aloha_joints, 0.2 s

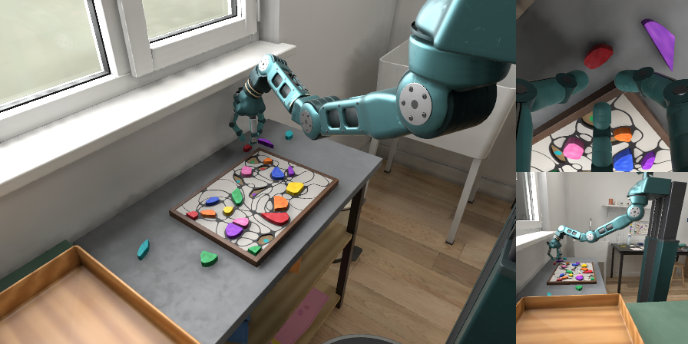R joints 28 54 50 31 -79 130, 634 -237 835, -1 1 -100, -92 -38 1, 28, tips 0 -23 152, 19 11 151, -19 11 152. Torso joints 574. Base. Camera -17 576 1447, 49 -65 -58, -80 -60 -1
[0.496, 0.941, 0.879, 0.535, -1.378, 2.277, 0.19, 0.000, -0.023, 0.152, 0.019, 0.011, 0.151, -0.019, 0.011, 0.152, 0.574, 0.000, 0.000, 0.000]

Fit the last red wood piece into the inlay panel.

[0.496, 0.996, 0.723, 0.520, -1.248, 2.273, 0.19, 0.000, -0.022, 0.152, 0.019, 0.011, 0.152, -0.019, 0.010, 0.152, 0.574, 0.000, 0.000, 0.000]
